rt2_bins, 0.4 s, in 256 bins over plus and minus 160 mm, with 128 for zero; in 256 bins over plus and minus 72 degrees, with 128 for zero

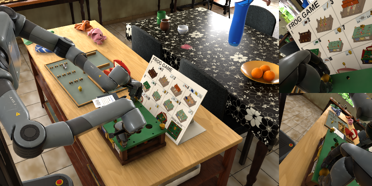R 495 -297 131, 0 0 -100, -9 100 0, 16, tips 17 30 122, 25 62 124, 6 63 124, -13 40 64. L 634 -12 129, 0 0 -100, -76 -65 0, 16, tips 17 -31 123, 25 -64 124, 6 -64 124, -13 -40 63. Base. Camera 327 -1125 983, 23 78 -58, 96 -29 -1

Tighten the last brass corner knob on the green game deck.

0 127 129 127 127 128 59 252 128 125 130 128 129 129 128 129 129 128 128 125 127 128 128 128 128 69 251 127 133 131 128 126 129 128 126 129 128 128 126 128 128 128
